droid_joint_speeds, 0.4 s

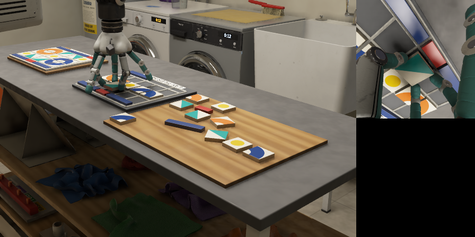R joints -8 54 101 1 25 -65, 572 74 39, 0 0 -100, 31 95 0, 50, tips 0 -34 147, 102 -33 138, 20 26 147, -19 26 147, -101 -33 138. Torso joints 868. Base. Camera -452 -782 436, 79 49 -36, 53 -85 1

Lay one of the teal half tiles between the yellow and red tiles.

[0.00, 0.04, -0.02, 0.00, -0.02, 0.00, 0.66, 0.000, -0.011, 0.002, 0.000, 0.000, 0.000, 0.005, 0.008, 0.002, -0.003, 0.010, 0.001, 0.000, 0.000, 0.000, 0.000, 0.000, 0.000, 0.000]
